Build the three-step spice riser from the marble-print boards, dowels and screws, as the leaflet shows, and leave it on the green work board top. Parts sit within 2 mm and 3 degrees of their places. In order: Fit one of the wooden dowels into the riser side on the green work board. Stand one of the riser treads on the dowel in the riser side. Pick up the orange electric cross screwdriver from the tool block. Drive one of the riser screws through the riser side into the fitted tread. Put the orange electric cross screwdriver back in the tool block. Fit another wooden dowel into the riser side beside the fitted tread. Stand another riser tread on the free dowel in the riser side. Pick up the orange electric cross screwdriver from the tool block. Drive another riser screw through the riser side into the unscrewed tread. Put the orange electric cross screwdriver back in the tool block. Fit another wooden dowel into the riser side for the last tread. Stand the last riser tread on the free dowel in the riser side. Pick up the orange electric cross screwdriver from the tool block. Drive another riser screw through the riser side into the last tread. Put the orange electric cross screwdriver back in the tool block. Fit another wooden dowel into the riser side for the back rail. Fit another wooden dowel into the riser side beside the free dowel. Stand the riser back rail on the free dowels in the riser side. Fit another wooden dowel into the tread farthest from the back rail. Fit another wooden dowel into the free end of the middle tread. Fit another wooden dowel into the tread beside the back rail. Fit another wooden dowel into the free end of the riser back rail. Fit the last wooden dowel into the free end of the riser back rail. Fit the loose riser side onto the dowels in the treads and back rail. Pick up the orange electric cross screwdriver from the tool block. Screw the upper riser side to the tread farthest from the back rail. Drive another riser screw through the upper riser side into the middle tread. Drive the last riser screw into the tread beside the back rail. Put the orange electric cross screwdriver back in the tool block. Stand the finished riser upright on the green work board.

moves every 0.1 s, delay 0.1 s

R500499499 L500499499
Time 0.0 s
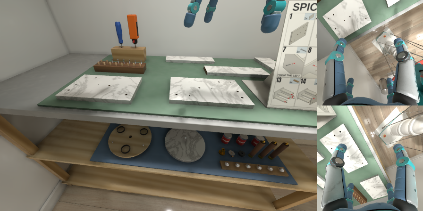C539 R530504310499600500402500480126t500427623i572500623m500572623r428500623e602461304 L459481304500600499598500519126t500573623i573500623m500427623r427500623e397439270 E489539

R500497499 L500497499
R500491499e499497500 L500491499e500498502
R500484499e499492500 L500483499e500493503
R500478499e499487500 L500478499e500486502
R501473499e499483500 L501474498e501483502
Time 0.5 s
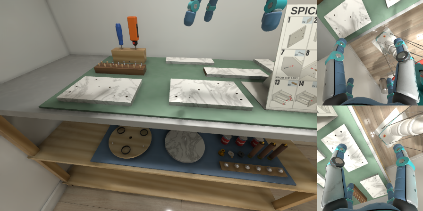C539 R530504310499600500402500480126t500427623i572500623m500572623r428500623e601463304 L459481304500600499598500519126t500573623i573500623m500427623r427500623e397441271 E489539

R501472499e499481500 L501472498e502481502
R500475499e499481500 L500474499e501481501
R500477499e499482500 L500477499e501482501
R500478499e499483500 L500479499e500483501
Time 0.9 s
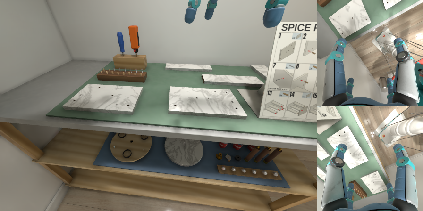C539 R530502311499600500402499480126t500427623i572500623m500572623r428500623e601464305 L459479304500600499598500519126t500573623i573500623m500427623r427500623e397443272 E489539

R500478499e499482500 L500478499e500482501
R500478499e499481500 L500477499e500481501
R500477499e500481500 L500477499e500481501
R500476499e499481500 L501477499e501482501
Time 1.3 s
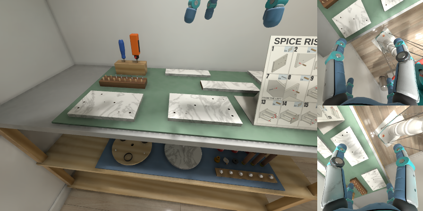C539 R530503311500600500402500480126t500427623i572500623m500572623r428500623e601466305 L459479304500600499598500519126t500573623i573500623m500427623r427500623e397444272 E489539

R500480499e499485500 L501480499e501485501
R500485499e499489500 L500485499e500488502
R501491499e500493500 L500491499e499493502
hold
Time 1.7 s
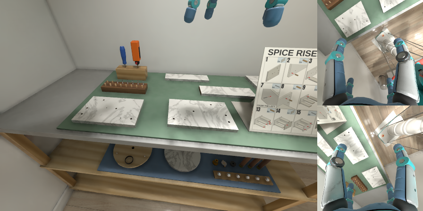C539 R530503311499600500402499481126t500427623i572500623m500572623r428500623e600467305 L459480304500600499598500519126t500573623i573500623m500427623r427500623e397446273 E489539

hold
hold
hold
hold
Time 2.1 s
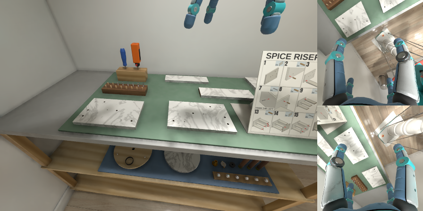C539 R530504311499600500402500480126t500427623i572500623m500572623r428500623e600469305 L459481304500600499598500519126t500573623i573500623m500427623r427500623e397447273 E489539

E490499
E465496
E434493
E410491
E405491
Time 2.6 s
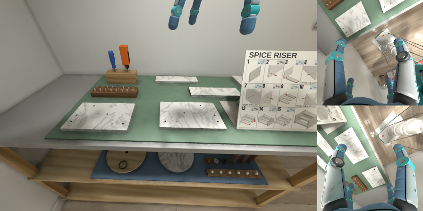C538 R520504313499600500405500469126t500427623i572500623m500572623r428500623e591469316 L451481298501600499595500531126t500573623i573500623m500427623r427500623e393447260 E482538

E420492
hold
hold
hold
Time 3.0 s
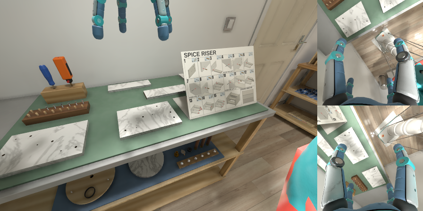C536 R489505315499600500422500438126t500427623i572500623m500572623r428500623e554470342 L429482277501600499578500562126t500573623i573500623m500427623r427500623e388448221 E462536

hold
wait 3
Lt500501500i501500500m500499500r499500500
Lt500508497i508500497m500492497r492500497
Lt500519489i519500489m500481489r481500489
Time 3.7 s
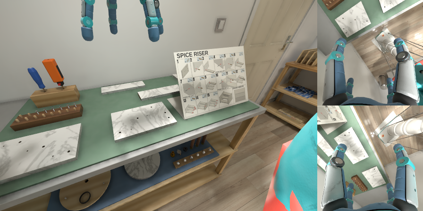C536 R487505314499600500423500436126t500427623i572500623m500572623r428500623e551470343 L428482275501600500577500564126t500573623i574500623m500426623r426500623e389448218 E460536

Lt500526481i527500481m500473481r473500481
Lt500524480i525500479m500475479r475500479
hold
hold
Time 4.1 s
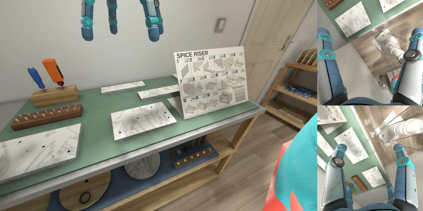C536 R487505314499600500423500436126t500427623i572500623m500572623r428500623e551470343 L428482275501600499577500564126t500600604i600500605m500400605r400500605e389448218 E460536

Lt500503496
hold
Rt500499500i501500500m500501500r499500500
Rt500492496i508500496m500508496r492500496
Rt500481489i519500489m500519489r481500489
Rt500473480i527500480m500527480r473500480
Rt500475480i526500479m500526479r474500479
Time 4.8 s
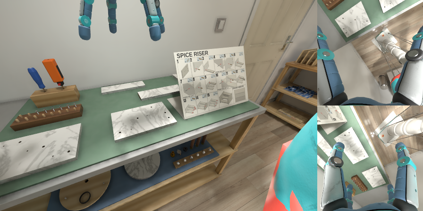C536 R487505314499600500423500436126t500420620i579500620m500579620r421500620e551470343 L428482275501600499577500564126t500604600i604500600m500396600r396500600e389448218 E460536

hold
hold
hold
hold
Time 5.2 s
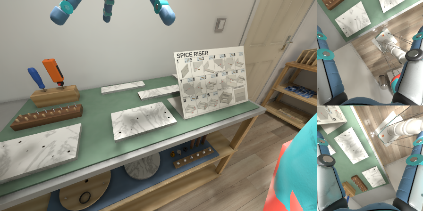C536 R487505314499600500423500436126t500396600i604500600m500604600r396500600e551470343 L428482275501600500577500564126t500604600i604500600m500396600r396500600e389448218 E460536

B500500499
B499500495
B498500488
B497500480
B496499472
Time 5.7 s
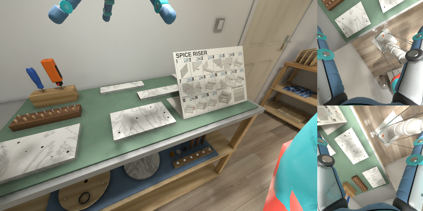C536 R487505314500600500423500436126t500396600i604500600m500604600r396500600e552470343 L428482275501600499577500564126t500604600i604500600m500396600r396500600e389448217 E460536

L502498499 B495498466
R501499499 B494497459
B493496452
R501499500 B493495444
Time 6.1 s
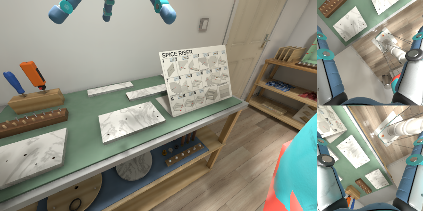C536 R487505314499600500423499436126t500396600i604500600m500604600r396500600e551470343 L428482275501600500577500564126t500604600i604500600m500396600r396500600e389448218 E460536

L501499500 B492494437
B490492432
B489490424
B489488417
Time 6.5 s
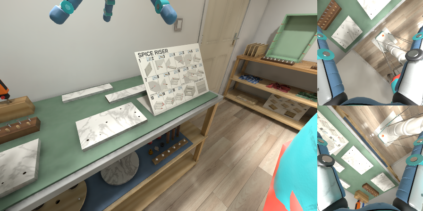C536 R487505314499600500423499436126t500396599i604500600m500604600r396500600e552470343 L428482275501600499577500564126t500604600i604500600m500396600r396500600e389448218 E460536

R501499500 L501499501 B488486412
B488484407
B488482400
R501499500 B488480398
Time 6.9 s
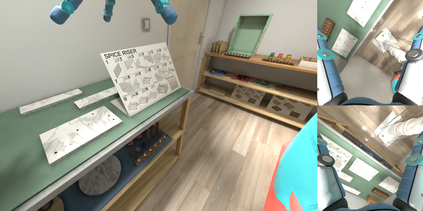C536 R487505314499600500423499436126t500396599i604500600m500604600r396500600e552470343 L428482275501600499577500564126t500604600i604500600m500396600r396500600e389448218 E460536

B488477395
B489475391
R501498500 L501499500 B490473390
B491470389
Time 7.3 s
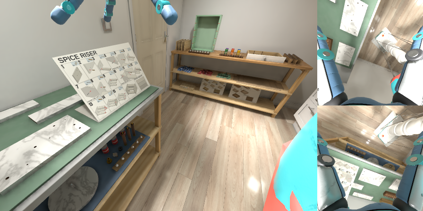C536 R487505314499600500423499436126t500395599i604500600m500604600r396500600e552470343 L428482275501600500577500564126t500604600i604500600m500396600r396500600e389448218 E460536

R500499500 B493468390
B494466393
B494463402
B494460416
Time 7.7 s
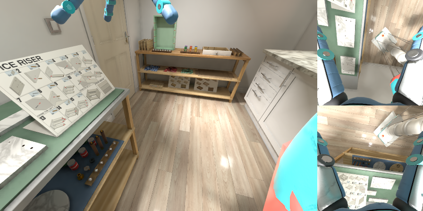C536 R487505315499600500423500436126t500395599i604500600m500604600r396500600e552470344 L429482275501600500577500564126t500604600i604500600m500396600r396500600e389448218 E460536

B494458418
B494456418
B495454427
B495452437
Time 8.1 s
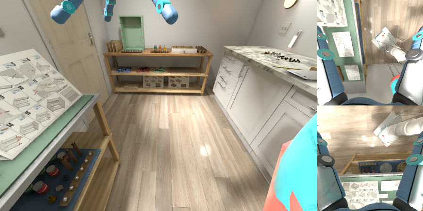C536 R487505315499600500423500436126t500395599i604500600m500604600r396500600e552470344 L429482275501600500577500564126t500604600i604500600m500396600r396500600e389448219 E460536

B496450446
B496447458
L500499500 B496446468
R499499500 B496445472
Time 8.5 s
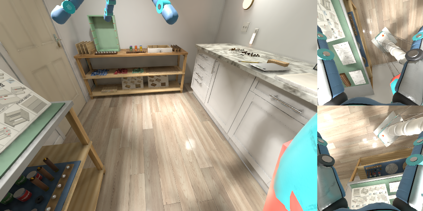C536 R487505315499600500423499436126t500395599i604500600m500604600r396500600e552470343 L429482275501600500577500564126t500604600i604500600m500396600r396500600e389448218 E460536

B497444473
B498442486
R500500501
L497499499
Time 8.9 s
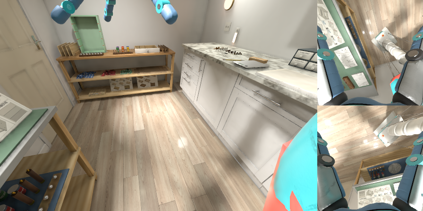C536 R487505315499600500423499436126t500395599i604500600m500604600r396500600e551470343 L429482275501600500577500564126t500604600i604500600m500396600r396500600e388448218 E460536

hold
hold
hold
hold
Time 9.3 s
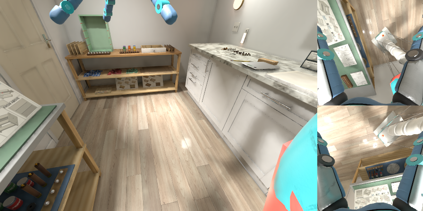C536 R487505314499600500423500436126t500395599i604500600m500604600r396500600e552470344 L428482275501600500577500564126t500604600i604500600m500396600r396500600e389448218 E460536

hold
hold
hold
hold
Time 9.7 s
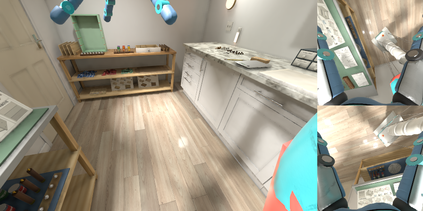C536 R487505314499600500423499436126t500395599i604500600m500604600r396500600e552470343 L428482275501600499577500564126t500604600i604500600m500396600r396500600e389448217 E460536

B500500496 E502500
R502499500 L502499501 E514499
R503499501500501500500 L502499503500501500500 E538498
R504500502 L501500505 E567496
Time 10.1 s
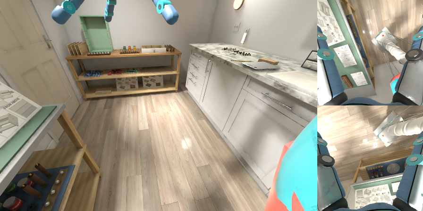C536 R488505315499600500422500437126t500395599i604500600m500604600r396500600e554470343 L429482276501600500578500563126t500604600i604500600m500396600r396500600e389448220 E461536

R503498498 L502498498 E597494
R499497496 L500497494 E623492
R496498498 L498498496 E644491
R497500501500499500500 L498500500500499500500 E658491
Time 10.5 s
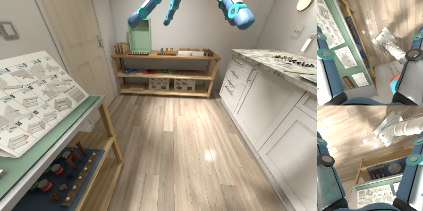C535 R520506313499600500405499469126t500395599i604500600m500604600r396500600e591470316 L451482298500600499595500531126t500604600i604500600m500396600r396500600e393448260 E482535

E666490
E664490
R500498498 E656491
L499498498 E640492
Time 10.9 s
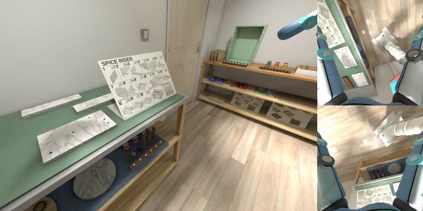C532 R570507280500600501407499537126t500395599i604500600m500604600r396500600e626471237 L507484313500600499593500463126t500604600i604500600m500396600r396500600e438449320 E522532

E618493
E590494
E558496
hold
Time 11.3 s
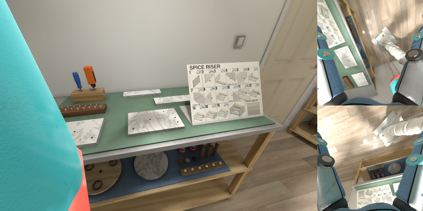C531 R587508236500600501440499580126t500395599i604500600m500604600r396500600e612472169 L551484296500600499560500420126t500604600i604500600m500396600r396500600e496450339 E553530

hold
hold
hold
hold
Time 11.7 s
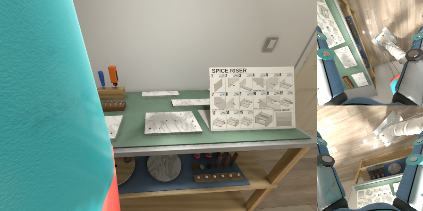C530 R588508227500600501448499586126t500395599i604500600m500604600r396500600e606472158 L558485291500600499551500414126t500604600i604500600m500396600r396500600e507450339 E559530

hold
L498499501i500500501m500500501r500500501
L497502506500498500500t500494506i491500509m500509509r509500509e494497504
L494506513500496500500t500489509i487500510m500513510r513500510e486493509
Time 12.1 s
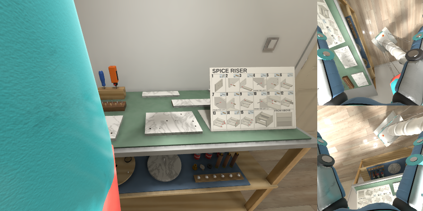C530 R588508227500600501448499586126t500395599i604500600m500604600r396500600e606472158 L558485291500600499551500414126t500604600i603500601m500397601r397500601e507450339 E559530

L488511525500492500500t500491507i487500509m500513509r513500509e478500517
L483517536500488500500t500497501i488500508m500512508r512500508e471508523
L479522543500486500500i488500508m500512508r512500508
L476524544500485500500t500503495i488500508m500512508r512500508
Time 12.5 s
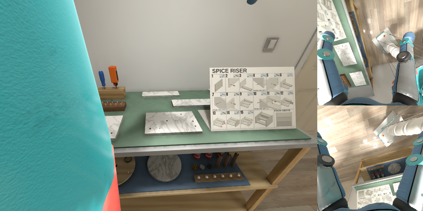C530 R588508227500600501448499586126t500395599i604500600m500604600r396500600e606472158 L553490301499600499561500421126t500590614i589500612m500411612r411500612e498451346 E559530

L473525544500484500500t500495502i489500507m500511507r511500507
L471524543500484500500t500492506i489500506m500511506r511500506
L472523541500485500500t500488509i490500504m500510504r510500504
L473522540501486500500t500489508i490500502m500510502r510500502
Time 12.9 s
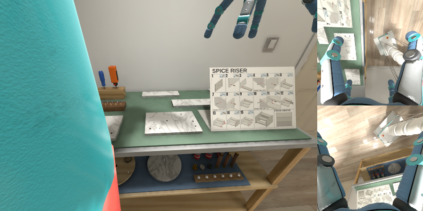C530 R588508227500600501448499586126t500395599i604500600m500604600r396500600e606472158 L542501321499600499578500437126t500589613i576500621m500424621r424500621e480456356 E559530

L471523540501485500500t500487508i488500501m500512501r512500501
L469524540500484500500t500488505i487500500m500513500r513500500
L466525539500484500500t500488503i488500500m500512500r512500500
L464526538500484500500t500489501i488500500m500512500r512500500
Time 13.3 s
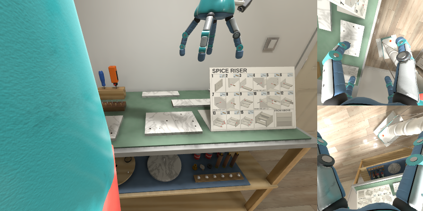C530 R588508227500600501448499586126t500395599i604500600m500604600r396500600e606472158 L530512338500600499590500457123t500574622i562500623m500438623r438500623e461460360 E559530

L463525536500484500500t500489500i488500500m500512500r512500500
L462525537501484500500t500490500i488500500m500512500r512500500
L462525536501484500500t500490500i488500500m500512500r512500500
L460526535500484500500t500490500i488500500m500512500r512500500
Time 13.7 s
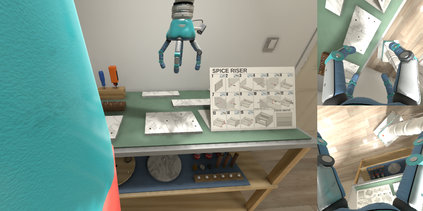C530 R588508227500600501448499586126t500395599i604500600m500604600r396500600e606472158 L515523355500600499598500480095t500560623i548500623m500452623r452500623e443460359 E559530

L459525533500484500500t500490500i488500500m500512500r512500500
L458524531500484500500t500489500i488500500m500512500r512500500
L457524531500484500500t500490500i488500500m500512500r512500500
L456524531501484500500t500490500i488500500m500512500r512500500
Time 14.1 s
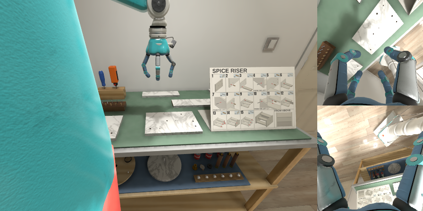C530 R588508227500600501448499586126t500395599i604500600m500604600r396500600e606472158 L498535369500600499600500504069t500548623i535500623m500465623r465500623e431458355 E559530

L455525529501485500500t500488500i488500500m500512500r512500500
L454524527500485500500t500488500i488500500m500512500r512500500
L452523524500485500500t500487500i494500500m500506500r506500500
L451522522500486500500t500487500i495500500m500505500r505500500
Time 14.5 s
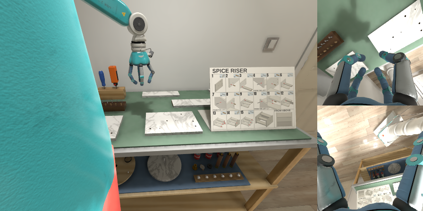C530 R588508227500600501448499586126t500395599i604500600m500604600r396500600e606472158 L479546383500600499596500527042t500534624i522500624m500478624r478500624e424456352 E559530

L451521520500486500500t500487500
L453520518501487500500t500495498i491500497m500509497r509500497
L452520518501487500500t500484491i475500485m500525485r525500485
L450521518500486500500t500496499i495500498m500505498r505500498
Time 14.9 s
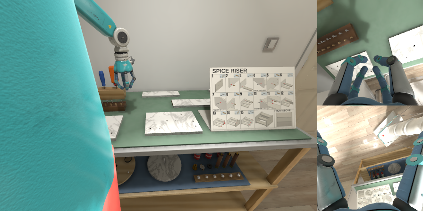C530 R588508227500600501448499586126t500395599i604500600m500604600r396500600e606472158 L458556392500600500588500547023t500520623i516500623m500484623r484500623e421456350 E559530

L449522517500486500500t500487495i487500492m500513492r513500492
L449521515500487500500t500485492i481500485m500520484r519500485
L450520511500488500500t500504502i506500503m500495502r494500503
L454517507500489500500t500508505i511500506m500490505r489500506
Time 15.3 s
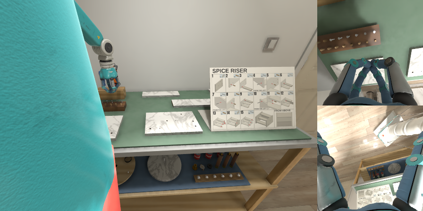C530 R588508227500600501448499586126t500395599i604500600m500604600r396500600e606472158 L436566400500600499577500564002t500508618i505500618m500493619r495500618e420461351 E559530

L467512505501492500500i512500505r488500505
L479507503501495501500i507500503r493500503
L490502501i503500501
L497500499500499500500m500499500
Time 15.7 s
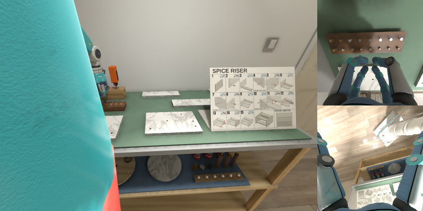C530 R588508227500600501448499586126t500395599i604500600m500604600r396500600e606472158 L421572402500600500568500573019t500516623i516500623m500484623r485500623e420466352 E559530

hold
hold
hold
hold
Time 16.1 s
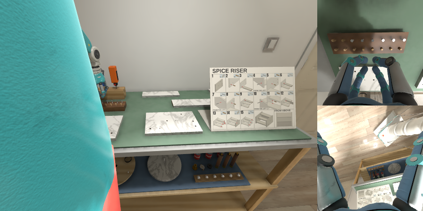C530 R588508227500600501448499586126t500395599i604500600m500604600r396500600e606472158 L420572402500600500567500574020t500516623i516500623m500483623r484500623e419467352 E559530

hold
L500498499
hold
hold
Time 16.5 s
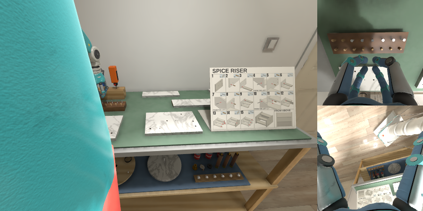C530 R588508227500600501448499586126t500395599i604500600m500604600r396500600e606472158 L420572402500600500567500574020t500516623i516500623m500483623r484500623e419466352 E559530

hold
L500502501
L500505502
L501512504499499500500e507515505
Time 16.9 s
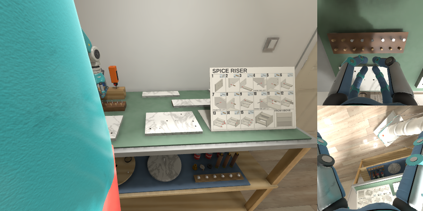C530 R588508227500600501448499586126t500395599i604500600m500604600r396500600e606472158 L420572402500600500567500574020t500516623i516500623m500483623r484500623e419467352 E559530

L502517507e511520506
L504520507e510523506
L503520506e507525503
L501517504500499500500e506522502
